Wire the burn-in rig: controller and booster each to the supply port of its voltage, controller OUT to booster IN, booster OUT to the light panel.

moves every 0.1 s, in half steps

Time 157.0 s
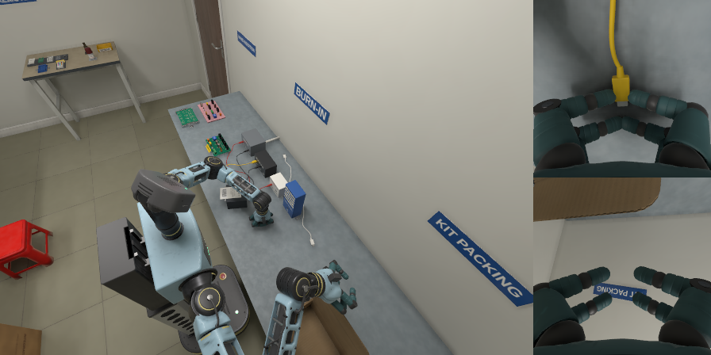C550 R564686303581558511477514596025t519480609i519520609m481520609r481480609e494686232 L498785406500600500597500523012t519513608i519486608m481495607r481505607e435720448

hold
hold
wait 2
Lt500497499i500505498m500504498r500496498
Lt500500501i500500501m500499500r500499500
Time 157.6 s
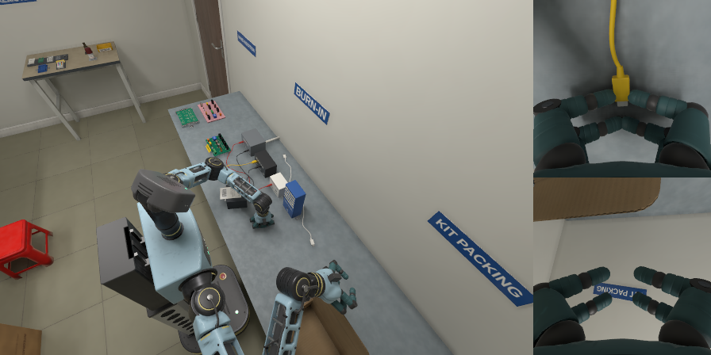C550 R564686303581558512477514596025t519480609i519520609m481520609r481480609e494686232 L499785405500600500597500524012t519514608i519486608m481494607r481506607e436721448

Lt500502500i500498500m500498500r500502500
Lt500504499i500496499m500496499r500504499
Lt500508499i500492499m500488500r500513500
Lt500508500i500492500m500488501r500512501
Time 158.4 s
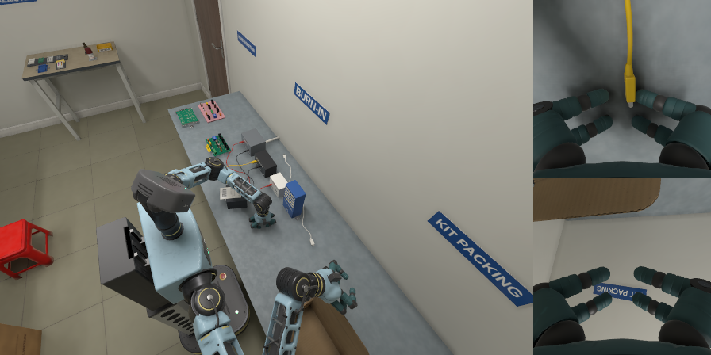C550 R564686303581558512477514596025t519480609i519520609m481520609r481480609e494686232 L499785405500600500597500524027t519521609i519478609m481480608r481520609e436721448

hold
hold
L498492502
L498484502
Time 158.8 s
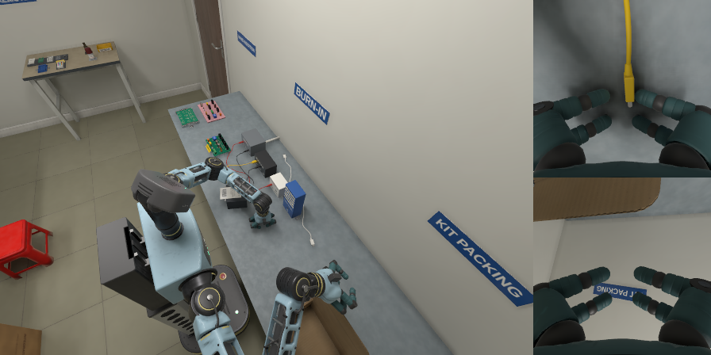C550 R564686303581558512477514596025t519480609i519520609m481520609r481480609e494686232 L499785405500600500597500524026t519521609i519479609m481479609r481520609e436721448

L493476516500496500500
L486472537500488500500
L479476555500484500500
L477484563500484500500
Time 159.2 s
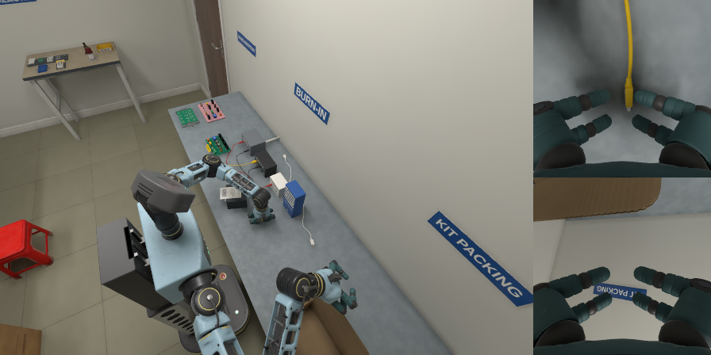C550 R564686303581558512477514596025t519480609i519520609m481520609r481480609e494686232 L497781410501600500595500530026t519521609i519479609m481479609r481520609e433719450

L479490557500488500500
L484496545
L489498529
hold
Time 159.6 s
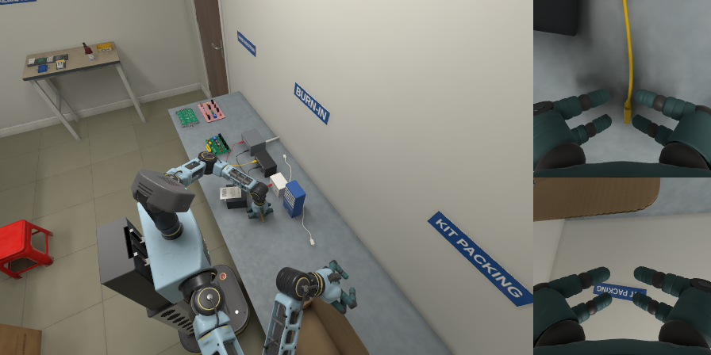C550 R564686303581557512477514596025t519480609i519520609m481520609r481480609e494686232 L495780417501600499594500534026t519521609i519479609m481479609r481520609e428717454

L496498506
hold
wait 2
L504494498
L510490496
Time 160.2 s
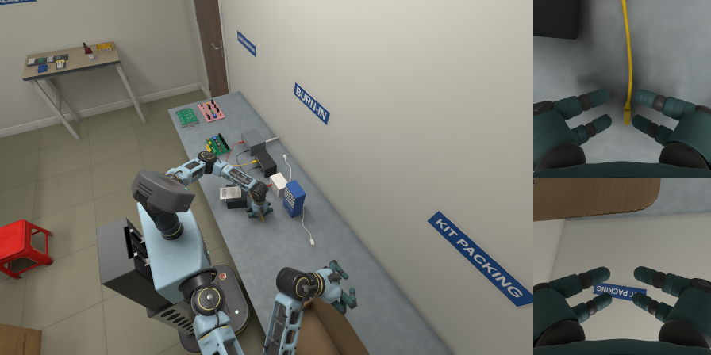C550 R564686303581557512477514596025t519480609i519520609m481520609r481480609e494686232 L495780418500600500594500534026t519521609i519479609m481479609r481520609e428717454

L516500493500504500500
L516514493500506502500e522500491
L512522495
L506520498
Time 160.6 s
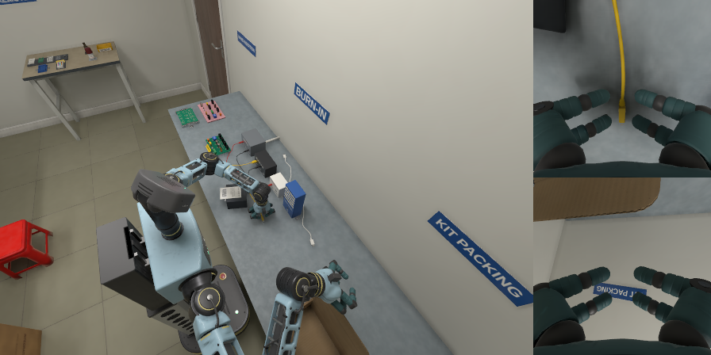C550 R564686303581558512477514596025t519480609i519520609m481520609r481480609e494686232 L498781417500600500595500532026t519521609i519479609m481479609r481520609e431717452

L504512500
L506506502
L512502505
L516500507
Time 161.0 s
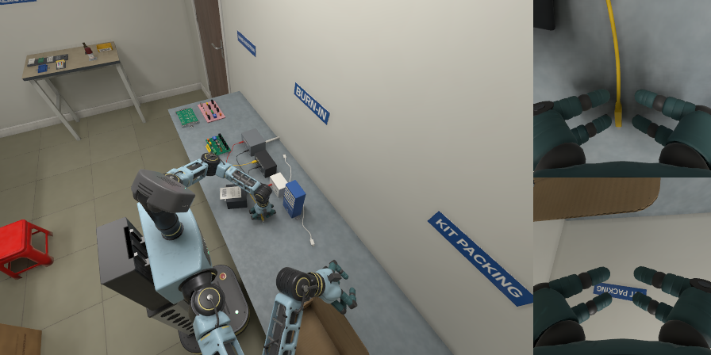C550 R564686303581557512477514596025t519480609i519520609m481520609r481480609e494686232 L499783417499600500595501531026t519521609i519479609m481479609r481520609e432718452

L520500507
L520500507
L522502507
L520504509
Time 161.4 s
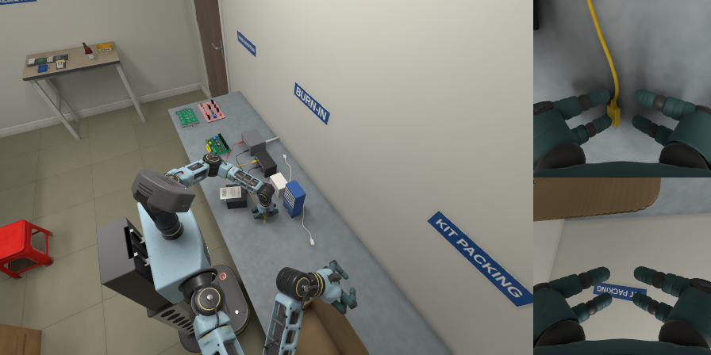C550 R564686303581558512477514596025t519480609i519520609m481520609r481480609e494686232 L503783418499600500595501531026t519521609i519479609m481479609r481520609e434718450

L518504507
L512504505
hold
L502502502
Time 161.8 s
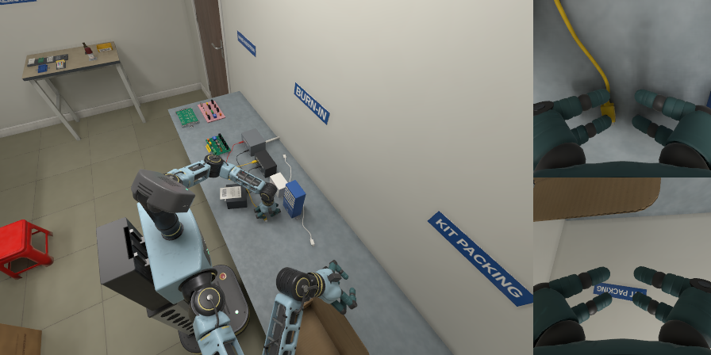C550 R564686303581557512477514596025t519480609i519520609m481520609r481480609e494686232 L505784419499600500595501531026t519521609i519479609m481479608r481520609e436718449

hold
hold
hold
L498494500m500499502
L498486500
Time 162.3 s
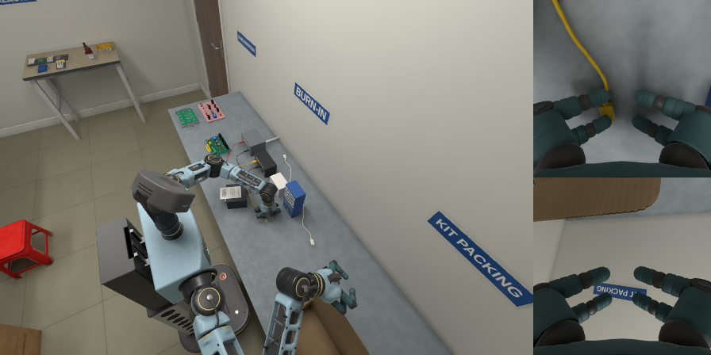C550 R564686303581558512477514596025t519480609i519520609m481520609r481480609e494686232 L506783419499600500595501531026t519521609i519479609m481479609r481520609e436718449

L496470498
L490460494
L481462487m500501499
L475474481
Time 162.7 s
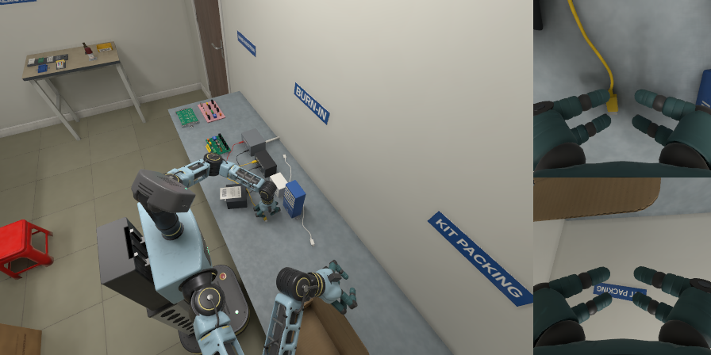C550 R564686303581557512477514596025t519480609i519520609m481520609r481480609e494686232 L504778418500600500595500531026t519521609i519479609m481479610r481520609e435716450

L475486481
L481494485500500500500
L488498491
hold
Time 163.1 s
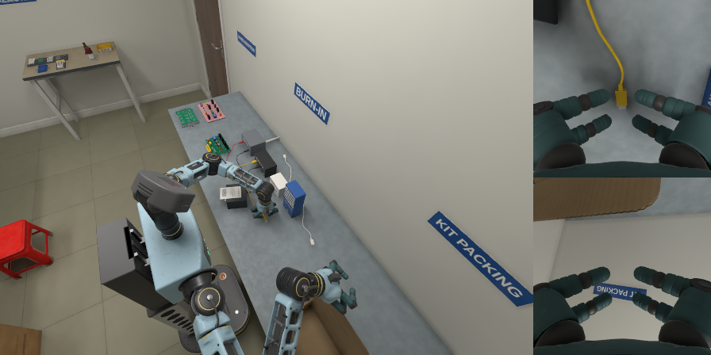C550 R564686303581558512477514596025t519480609i519520609m481520609r481480609e494686232 L502777415500600500595500531026t519521609i519479609m481479609r481520609e434716451

hold
hold
hold
L494504508
L491508514500496500500
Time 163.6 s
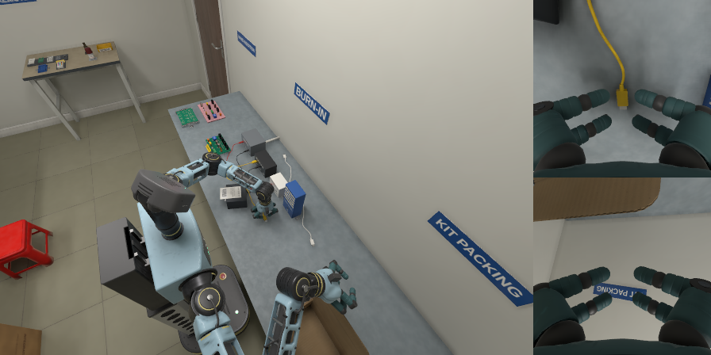C550 R564686303581558512477514596025t519480609i519520609m481520609r481480609e494686232 L501777416500600500595500531026t519521609i519479609m481479609r481520609e434716451

L487520525500492498500
L485532529500488498500
L487540525500488498500
L491544516500490500500
